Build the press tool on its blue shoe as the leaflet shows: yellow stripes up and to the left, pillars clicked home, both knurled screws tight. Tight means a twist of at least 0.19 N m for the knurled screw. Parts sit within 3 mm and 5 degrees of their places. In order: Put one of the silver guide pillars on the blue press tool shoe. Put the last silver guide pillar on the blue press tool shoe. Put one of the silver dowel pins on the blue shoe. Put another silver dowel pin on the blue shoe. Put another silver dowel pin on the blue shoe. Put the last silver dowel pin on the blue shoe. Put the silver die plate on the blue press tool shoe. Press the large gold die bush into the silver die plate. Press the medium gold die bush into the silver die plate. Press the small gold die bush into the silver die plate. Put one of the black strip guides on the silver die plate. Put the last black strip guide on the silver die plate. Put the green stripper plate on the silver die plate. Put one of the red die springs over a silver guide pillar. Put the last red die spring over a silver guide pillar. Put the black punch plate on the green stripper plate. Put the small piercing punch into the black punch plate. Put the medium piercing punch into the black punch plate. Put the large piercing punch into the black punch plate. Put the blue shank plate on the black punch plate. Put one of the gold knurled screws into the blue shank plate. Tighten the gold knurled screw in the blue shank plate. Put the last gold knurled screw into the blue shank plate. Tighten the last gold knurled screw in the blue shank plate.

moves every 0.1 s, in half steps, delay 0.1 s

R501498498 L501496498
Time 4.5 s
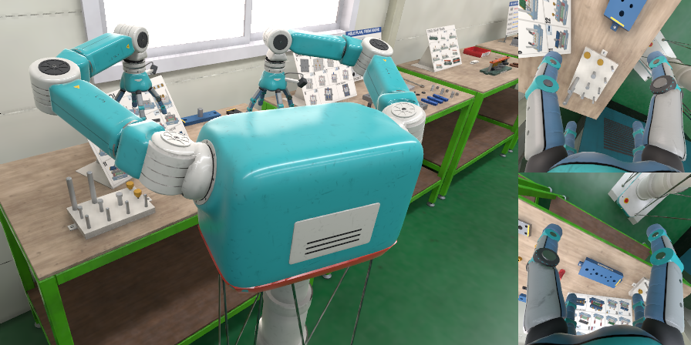C531 R518615533500600499410500457126t500427623i572500623m500572623r428500623e589572545 L423618518500600499590500543126t500573623i573500623m500427623r427500623e405574449

B505500497
B518500489
B530499479
R497502510 L497504510 B532499476
B525500481
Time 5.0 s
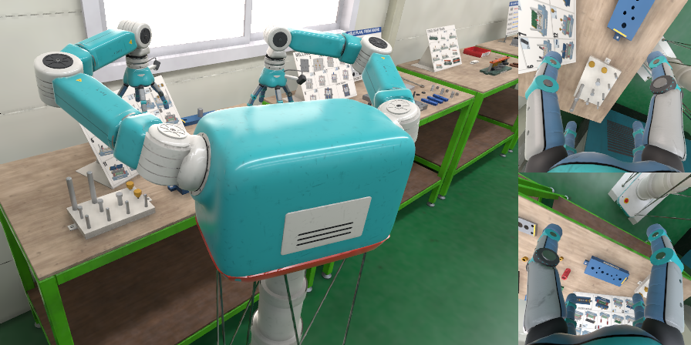C531 R518615544500600499408500461126t500427623i572500623m500572623r428500623e590572552 L423619534500600499592500538126t500573623i573500623m500427623r427500623e401574465

hold
hold
hold
hold
hold
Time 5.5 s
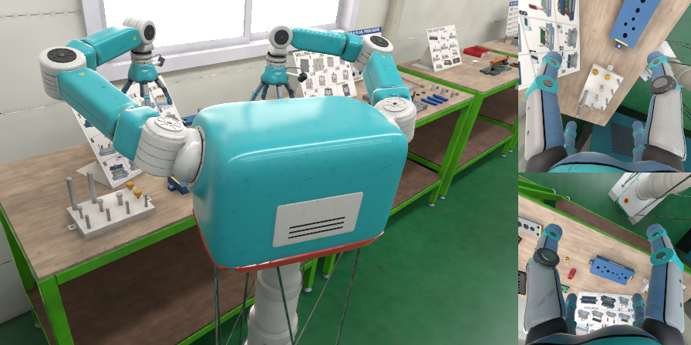C531 R519614545500600500407500462126t500427623i572500623m500572623r428500623e591572554 L423618536500600500593500537126t500573623i573500623m500427623r427500623e400574470

hold
hold
hold
hold
hold
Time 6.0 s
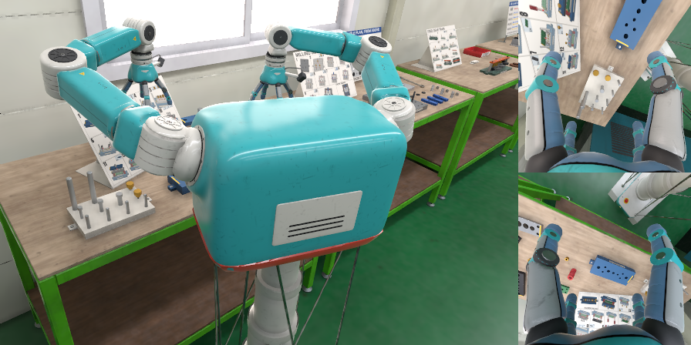C531 R518614546500600499407500462126t500427623i572500623m500572623r428500623e590572554 L423618537500600499593500537126t500573623i573500623m500427623r427500623e400574469

R500500500 L500500500 B500500500
R502506494e497526505 L502506494e499518502
R501522496e494554508 L501522496e498540503
R500540500e494568508 L500540500e498554503
R500550500e495572507 L502550501e498560503
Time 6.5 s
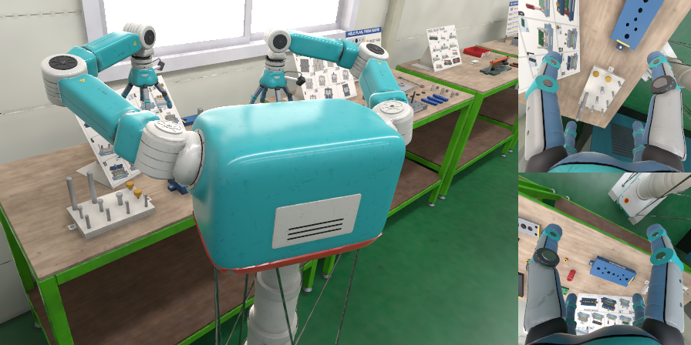C531 R518620546500600499407500462126t500427623i572500623m500572623r428500623e590581555 L423624537500600499593500537126t500573623i573500623m500427623r427500623e400581470

R501546498e495568507 L501546498e498558503
R502538497e495558504 L501536496e498550503
R501536498e495554504 L501536496e499546502
R501538498e495556504 L501538498e499548502
R501542498e495558504 L500540500e498552503
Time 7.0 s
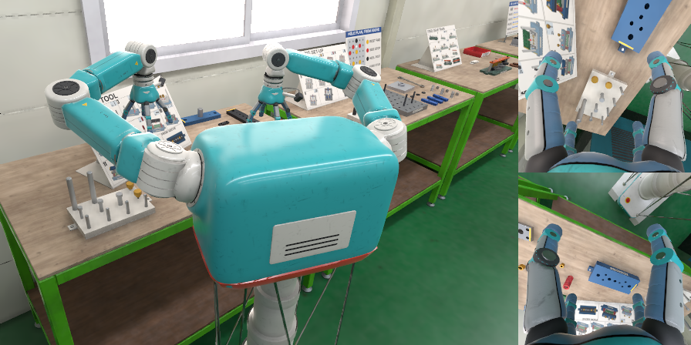C531 R518631546500600499407500462126t500427623i572500623m500572623r428500623e589595556 L423635537500600499593500537126t500573623i573500623m500427623r427500623e399593470

R500536497e495554504 L501536498e498548503
R501530498e493550503 L502530497e499542502
R501518498e493542503 L500518497e500538503
Re494524501 Le501522506
L501496498
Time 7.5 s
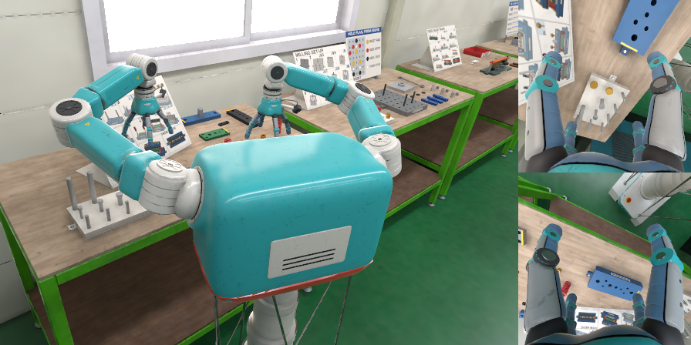C531 R518640546500600499407500462126t500427623i572500623m500572623r428500623e587610557 L423644537500600499593500537126t500573623i573500623m500427623r427500623e399606471

hold
hold
hold
E504497
E524486
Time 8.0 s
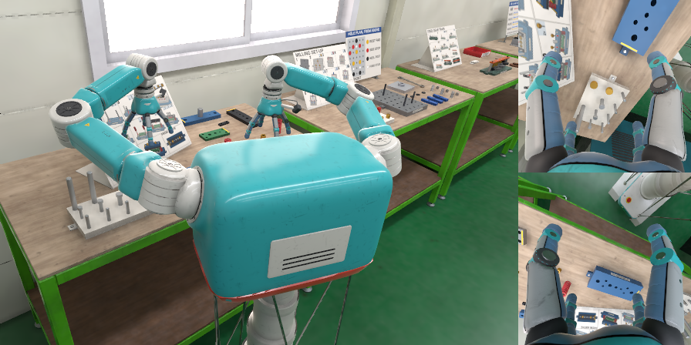C531 R518640546500600499407500462126t500427623i572500623m500572623r428500623e587610557 L423643537500600499593500537126t500573623i573500623m500427623r427500623e399606471

E552469
E575454
E580451
E562462
hold
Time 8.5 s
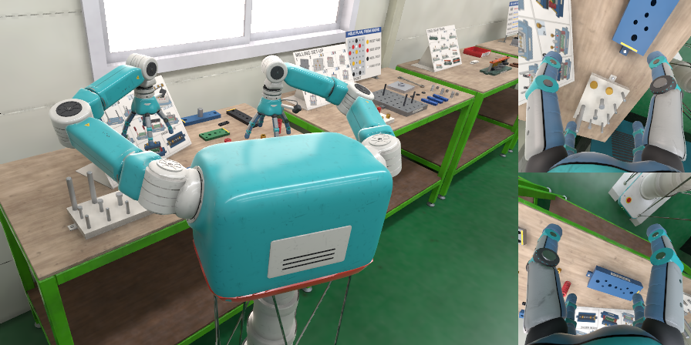C531 R518640546500600499407500462126t500427623i572500623m500572623r428500623e587610557 L423643537500600499593500537126t500573623i573500623m500427623r427500623e399606471

hold
hold
hold
hold
hold
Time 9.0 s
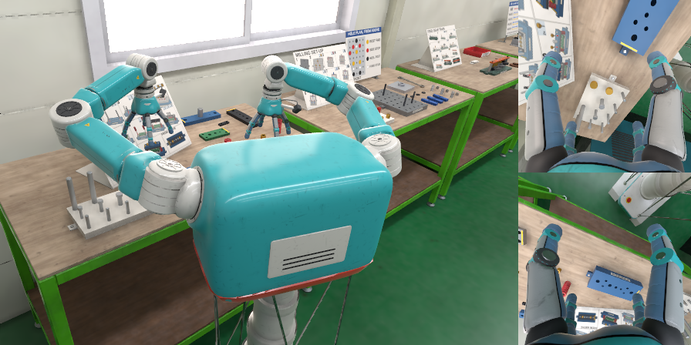C531 R518640546500600499407500462126t500427623i572500623m500572623r428500623e587610557 L423643537500600499593500537126t500573623i573500623m500427623r427500623e399606471

hold
E490500
E464500
E431500
E403500
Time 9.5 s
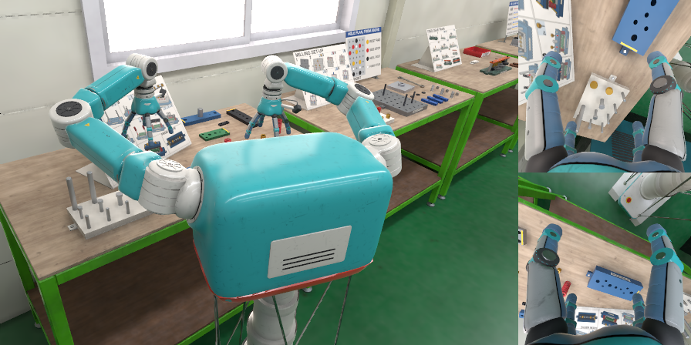C531 R518640546500600499407500462126t500427623i572500623m500572623r428500623e587610557 L423643537500600499593500537126t500573623i573500623m500427623r427500623e399606471

E390500
E398500
E425500
hold
hold
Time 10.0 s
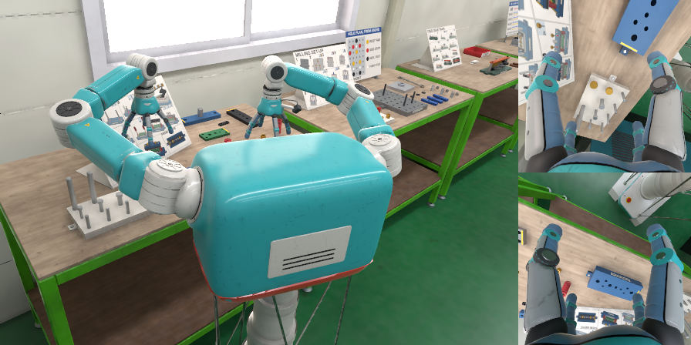C531 R518640546500600499407500462126t500427623i572500623m500572623r428500623e587610557 L423643537500600499593500537126t500573623i573500623m500427623r427500623e399606471

hold
hold
hold
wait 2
E509500
E533500
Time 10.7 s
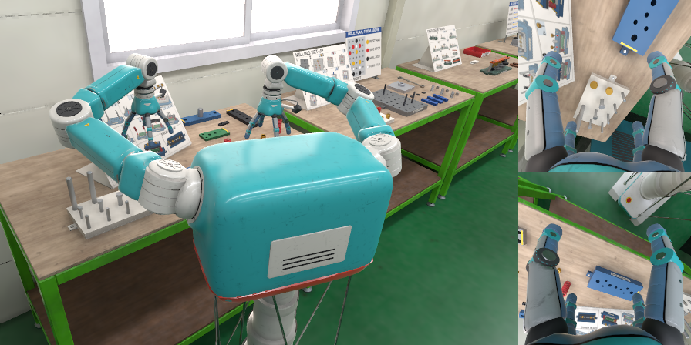C531 R518640546500600499407500462126t500427623i572500623m500572623r428500623e587610557 L423643537500600499593500537126t500573623i573500623m500427623r427500623e399606471

E566500
E595500
E609500
E603500
E577500
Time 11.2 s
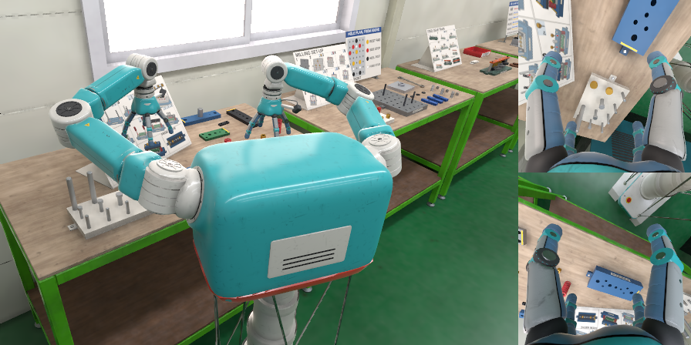C531 R518640546500600499407500462126t500427623i572500623m500572623r428500623e587610557 L423643537500600499593500537126t500573623i573500623m500427623r427500623e399606471

hold
hold
hold
hold
hold
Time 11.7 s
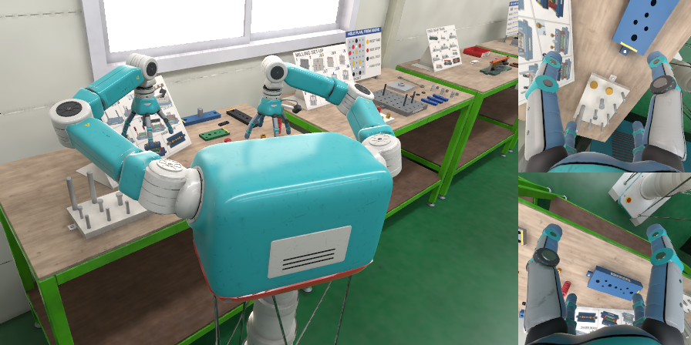C531 R518640546500600499407500462126t500427623i572500623m500572623r428500623e587610557 L423643537500600499593500537126t500573623i573500623m500427623r427500623e399606471

hold
hold
L484502482500504500500t500492500i492500500m500508500r508500500
L464506466500510500500t500488500i488500500m500512500r512500500
L446510449500514500500t500489500i489500500m500511500r511500500
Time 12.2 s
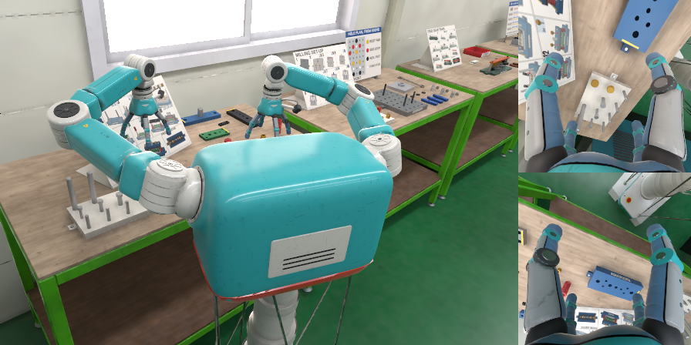C531 R518640546500600499407500462126t500427623i572500623m500572623r428500623e587610557 L419644534500600499594500534118t500566624i566500624m500434624r434500624e396606467

L434514438500518500500t500491499i489500499m500511499r511500499
L425516432500520500500t500494500i489500500m500511500r511500500
L421516429500520500500t500495500i489500500m500511500r511500500
L423516428500520500500t500495500i488500500m500512500r512500500
L423516428500520500500t500494500i488500500m500512500r512500500
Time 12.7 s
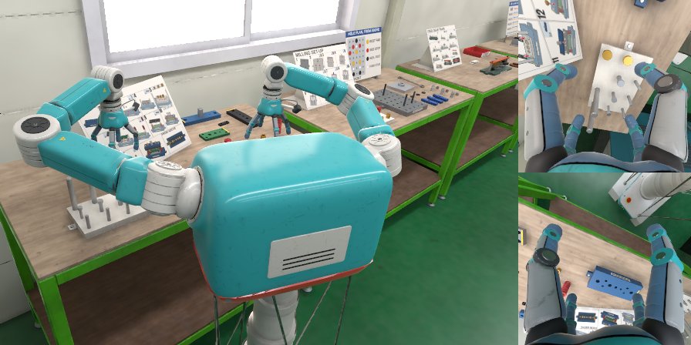C531 R518640546500600499407500462126t500427623i572500623m500572623r428500623e587610557 L399649516500600499599500516091t500555623i550500623m500450623r450500623e387608446

L421518429500520500500t500492500i488500500m500512500r512500500
L421518429500520500500t500491500i488500500m500512500r512500500
L425516432500520500500t500491500i488500500m500512500r512500500
L431518437500518500500t500492500i488500500m500512500r512500500
L452528455500512500500t500488500i493500500m500507500r507500500
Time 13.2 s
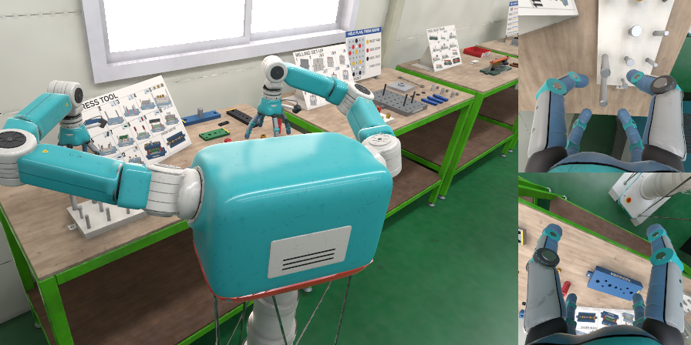C531 R518640546500600499407500462126t500427623i572500623m500572623r428500623e587610557 L378655497500600500600500498062t500543623i533500623m500467623r467500623e385606426

L473540472498508501500t500488500i494500500m500506500r506500500
L488548489t500488500i496500500m500504500r504500500
L499552498t500497499i493500498m500507498r507500498
L503554501t500489496i480500492m500520492r520500492
L502552499t500498499i497500499m500503499r503500499
